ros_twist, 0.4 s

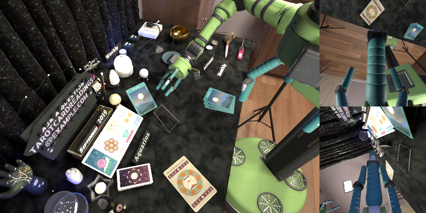R 515 -363 126, 86 45 -26, -7 -40 -92, 39. L 477 18 456, 0 0 -100, 0 -100 0, 102. Camera 733 127 715, -23 -56 -80, -91 40 -2

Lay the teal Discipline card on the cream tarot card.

right_twist: {linear: {x: -0.002, y: -0.200, z: -0.034}, angular: {x: -0.35, y: -0.38, z: -0.07}}
right_gripper: {position: 0.039}
left_twist: {linear: {x: 0.000, y: 0.000, z: 0.000}, angular: {x: 0.00, y: 0.00, z: 0.00}}
left_gripper: {position: 0.102}
